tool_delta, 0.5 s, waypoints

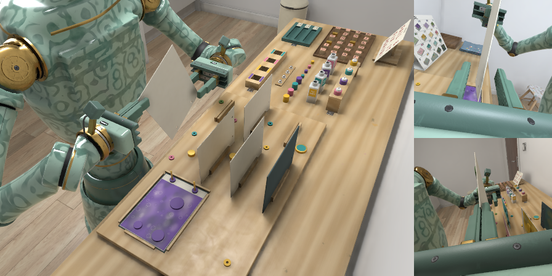R -152 440 575, 52 1 85, 85 1 -52, 0. L -54 522 735, -52 0 -85, -85 -2 52, 40. Base. Camera 813, -2 69 73, 100 3 0

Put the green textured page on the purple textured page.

R451483469481518528500 L488502478500477501500 B500500500
